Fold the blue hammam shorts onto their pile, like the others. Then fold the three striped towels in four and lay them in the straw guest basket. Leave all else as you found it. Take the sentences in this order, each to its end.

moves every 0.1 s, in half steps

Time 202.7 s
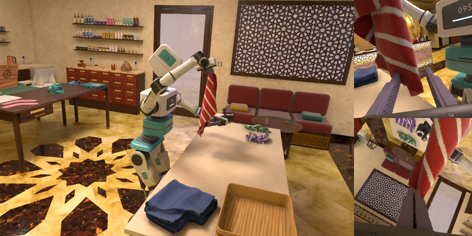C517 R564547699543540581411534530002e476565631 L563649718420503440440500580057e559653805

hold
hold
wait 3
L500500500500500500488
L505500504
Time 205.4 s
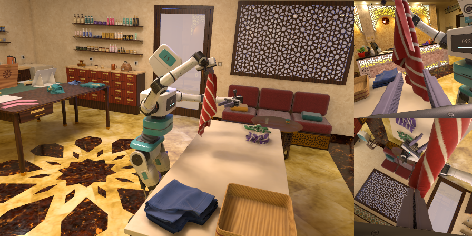C517 R564547699543540581411535530002e476565631 L593616738431503427427500569045e568622810

L490444490e504494492
L489454491e502496496
L493468493500500500500e500496497
L495480493
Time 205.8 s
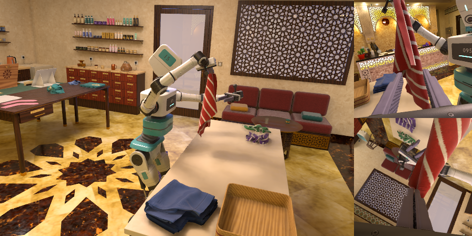C517 R564547699543540581411534530002e476565631 L591604736431504427427500569045e569621809

L497490495
hold
hold
hold
hold
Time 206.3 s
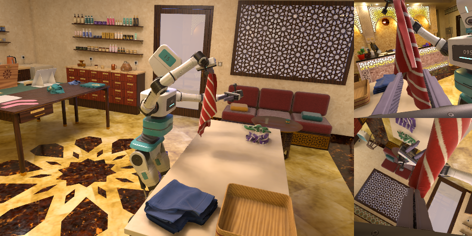C517 R564547699543540581411534530002e476565631 L591603736431504427427500569045e569621809

hold
L497498495500502500494
L494498487500506500500
L487498478500510500500
L482498471500512500500
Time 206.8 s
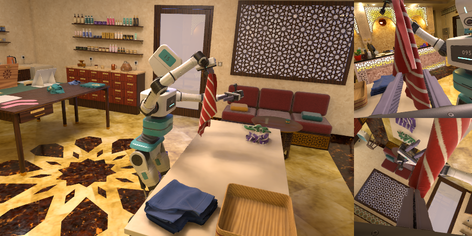C517 R564547699543540581411534530002e476565631 L589603733428503430430500572045e569620805

L478496469500514500500
L476496470500514500500
L475498471500510500500
L475500471500508500500
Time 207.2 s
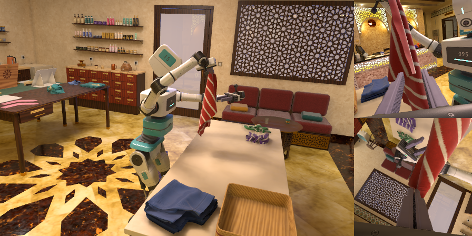C517 R564547699543540581411534530002e476565631 L584602727422503437437500578039e569618797

L472500474
L469502473
L468502476
L471502479
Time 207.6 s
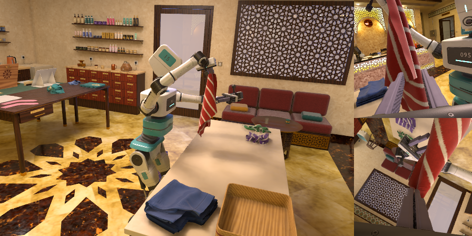C517 R564547699543540581411534530002e476565631 L577603721421504439439500579039e569623798

L477500485
L484500492
L492500496
hold
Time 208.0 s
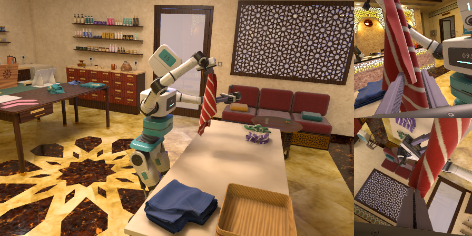C517 R564547699543540581411534530002e476565631 L573603719421503439439500579039e569626800

L500500500
hold
L500500500500500500493
hold
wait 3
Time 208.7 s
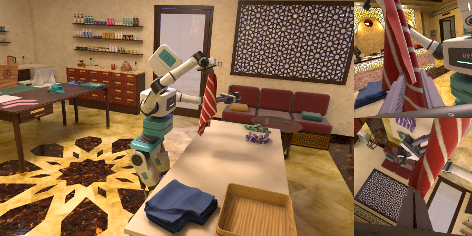C517 R564547699543540581411534530002e476565631 L574603719421503439439500579032e569626800

L500500500500500500493
hold
L500500500500500500493
hold
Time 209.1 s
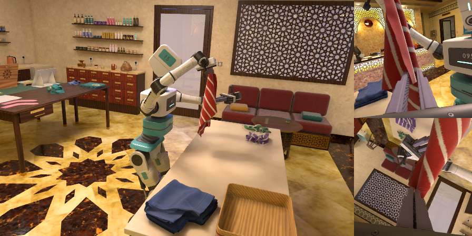C517 R564547699543540581411534530002e476565631 L574603719421503439439500579018e569626800

L500500500500500500493
hold
L500500500500500500497
hold
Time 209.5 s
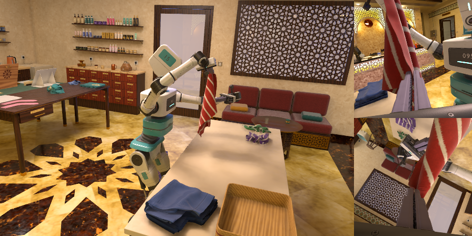C517 R564547699543540581411534530002e476565631 L574603719421503439439500579005e569626800

L500500500500500500497
hold
hold
hold
hold
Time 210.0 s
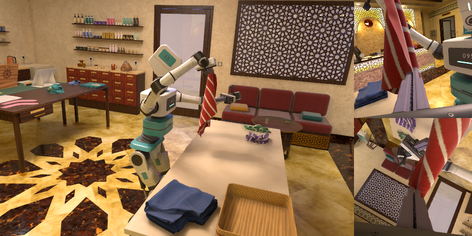C517 R564547699543540581411534530002e476565631 L574603719421503439439500579002e569626800

L500500500500500500504
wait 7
R499500498499498498500 L501500502502500499500
R498502497497498495500 L500498503502498496500
R498504497494496495500 L500498503501496494500
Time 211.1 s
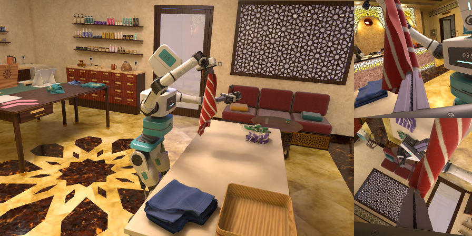C517 R564547699543540581411536529002e476565631 L574602719421505439439500579002e569625800

R497504495493496493500 L501496504501496494500
R498506494491496491500 L503496505503494493500
R497506492488494489500 L502494503503494490500
R496508491486492488500 L501494504503492490500
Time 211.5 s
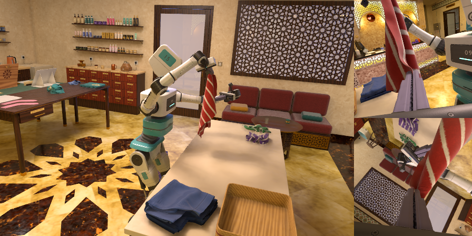C517 R563548697542543580413543523002e477565631 L574602720424510436436503576002e569624803

R496508491484492484500 L500492507505490489500
R496510488483492483500 L501492509504490488500
R495510486480490482500 L501490509504490485500
R495512486479488481500 L503490508506490484500
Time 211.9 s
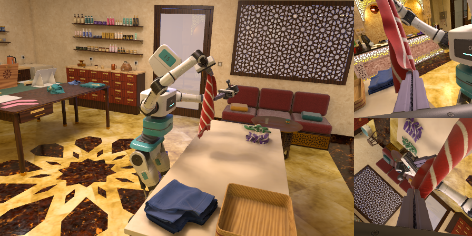C517 R562551695543548576418556510002e477565631 L574600721431519431430507571002e569622809

R495514486479488481500e492496499 L503490508506490484500
R495514486479490481500 L503492508504488485500
R495512486479490481500 L501492509504488485500
R496514488479490481500 L504490509504488485500
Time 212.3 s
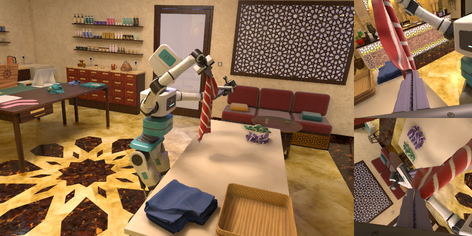C517 R561553692544554572427568494002e475565630 L575598723440529426426513566002e568618815

R496514488479488481500 L503490508506488484500
R495512486479488481500 L502490506506488484500
R495514486479490481500 L502492506506488484500
R496514488481490479500 L503490508504490485500
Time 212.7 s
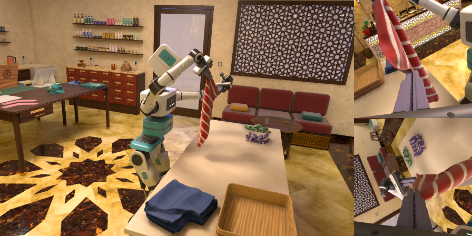C517 R561557689547558566439576476002e474566629 L575596725451539422422520559002e567615820

R498512490481488479500 L502490506504490485500
R498514490480488482500 L502490506506488484500
R498516490480490482500 L502490506506488484500
R498514490479490481500e483502493 L502492506504488485500
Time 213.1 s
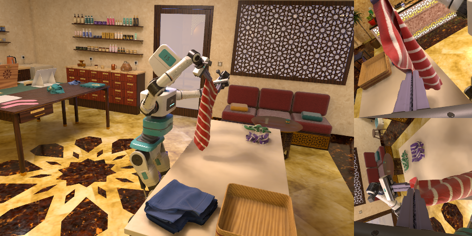C517 R560560687550561561453579460002e472567627 L576594726463548420420527554002e566611823

R496512488479490481500 L501492504504488485500
R498512490479488481500 L501490504507488485500
R496514491476486483500 L501490504508490487500
R496518491474482487500 L501492504506490488500
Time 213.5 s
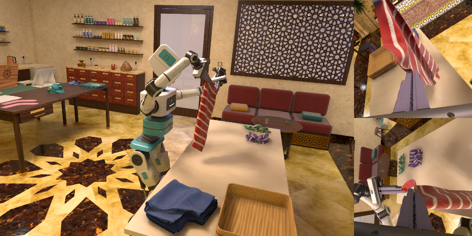C517 R559563684554564556469576443002e469568626 L576592727475555420419534548002e564607826

R496516491472480488500 L501492504506488488500
R496516491472480488500 L501490504509488489500
R496516491472482488500 L501490504509488489500
R496518491472482488500 L498492504509488489500
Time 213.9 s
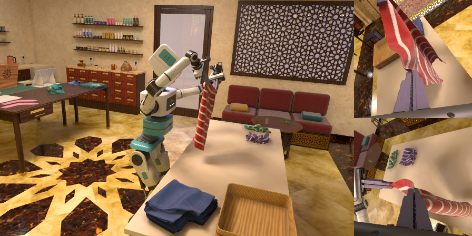C517 R558566682552570549485564425002e470567626 L576590728487561422418538543002e563603828

R497518492471482486500 L499492506507488490500
R497518492472480488500 L499490506507488490500
R496516491472480488500e494498502 L501490504509488489500
R498518490472482488500e491498501 L501492504509488489500
